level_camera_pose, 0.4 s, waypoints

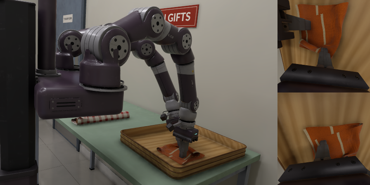R 223 425 927, 0 100 0, -67 0 74, 0. L 233 419 1030, 26 90 -36, -51 44 74, 0. Base. Camera 444, 2 18 98, 100 -8 0
R556606482500600500433500574000 L558605508526590464449544574000 B500500500

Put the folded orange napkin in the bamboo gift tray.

L559605512526590464449544574000
